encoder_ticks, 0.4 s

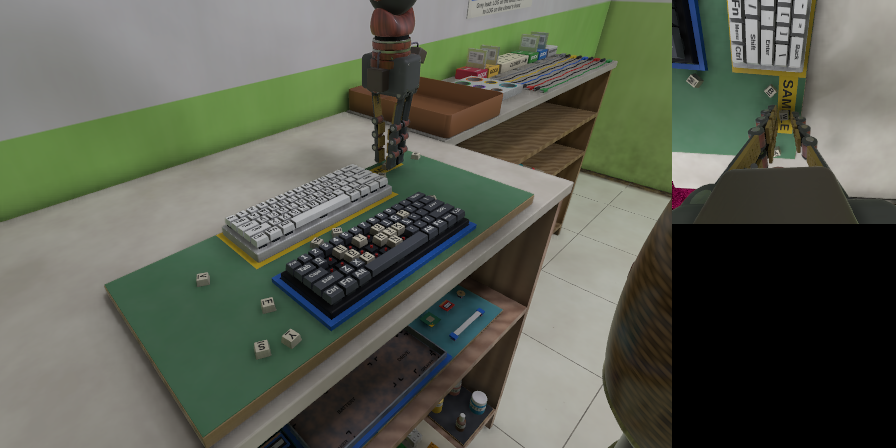R joints -13 27 33 84 0 35 -94, 612 134 50, 0 0 -100, 96 29 0, 22. Torso joints 257. Camera 45 595 364, 72 -43 -54, -53 -85 -3
1901,2354,2428,3003,2049,2451,980,22,257

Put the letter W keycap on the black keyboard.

1901,2357,2431,3003,2048,2445,981,22,257
